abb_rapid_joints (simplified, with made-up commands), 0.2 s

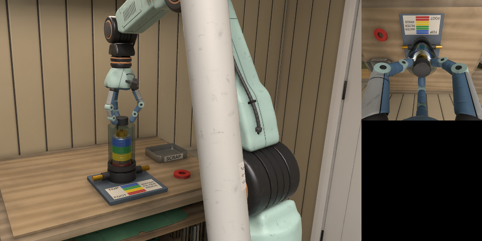R joints 21 11 90 4 69 -58, 441 -166 1034, 0 0 -100, 81 59 0, 44, tips 0 -30 146, 26 15 146, -26 15 146. Torso joints 190. Base. Camera -232 549 1275, 53 -81 -24, -83 -55 4
MoveAbsJ [21.3,11.0,89.6,3.9,69.3,-58.4], v10, fine, tool0;
g_MoveTo 44.0;
Set_thumb [0.0,-29.9,146.0];
Set_index [26.1,15.5,146.2];
Set_middle [-25.8,14.9,146.0];
Set_torso [190.0];
Set_base [0.0,0.0,0.0];

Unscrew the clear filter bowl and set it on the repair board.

MoveAbsJ [21.2,11.0,89.6,3.8,69.5,-31.3], v10, fine, tool0;
g_MoveTo 44.5;
Set_thumb [0.0,-30.9,147.0];
Set_index [26.3,15.4,146.2];
Set_middle [-25.3,14.8,145.9];
Set_base [-0.1,0.0,0.0];
